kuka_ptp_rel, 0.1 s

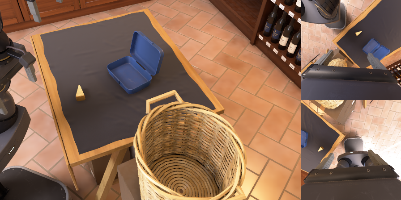R joints -53 32 -6 52 -11 111 45, 375 44 483, 0 0 -100, 0 -100 0, 110. L joints 55 -16 37 71 -11 115 -24, 266 358 518, 0 0 -100, 0 100 0, 110. Torso joints 512. Camera 883 -333 1067, -24 62 -75, 93 37 0

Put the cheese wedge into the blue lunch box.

R: PTP_REL {A1 -0.05, A2 0.04, A3 0.01, A4 -0.11, A5 0.04, A6 0.14, A7 0.05}
L: PTP_REL {A1 -0.01, A2 0.00, A3 -0.10, A4 -0.06, A5 0.02, A6 0.14, A7 -0.10}
L: GRIP(70.0)
